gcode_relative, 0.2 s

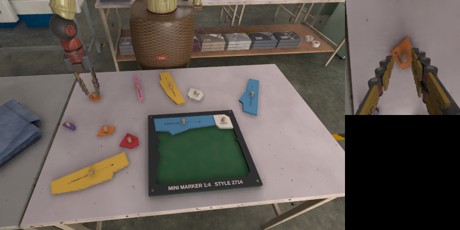R 460 -308 849, 0 1 -100, -26 97 1, 34. Base. Camera 1087 53 1401, -65 1 -76, 0 100 1

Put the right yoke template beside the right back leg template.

G91 G1 X0.1 Y-0.7 Z-11.4 A0.0 B0.0 C0.0 S0.2
